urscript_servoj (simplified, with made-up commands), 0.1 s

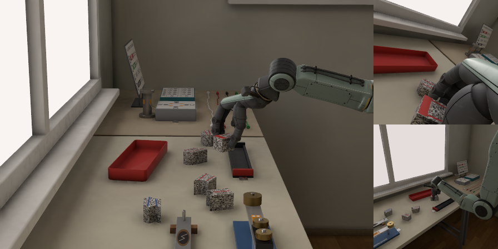R joints 21 -1 105 -34 -69 60, 524 -272 104, 22 -12 -97, 24 -95 18, 35, tips 19 27 148, 31 81 150, 8 82 149, -13 52 67. Torso joints 749. Base. Camera 1181 1309 544, -31 -92 -23, -95 32 1
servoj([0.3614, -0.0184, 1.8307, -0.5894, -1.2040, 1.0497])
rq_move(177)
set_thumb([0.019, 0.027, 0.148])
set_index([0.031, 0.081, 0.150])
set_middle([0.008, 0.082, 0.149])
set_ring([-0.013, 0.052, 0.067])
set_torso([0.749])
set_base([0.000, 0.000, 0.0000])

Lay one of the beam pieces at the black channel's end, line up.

servoj([0.4716, -0.0884, 1.8984, -0.3689, -1.0530, 0.7408])
rq_move(209)
set_thumb([0.020, 0.045, 0.145])
set_index([0.030, 0.073, 0.148])
set_middle([0.008, 0.074, 0.147])
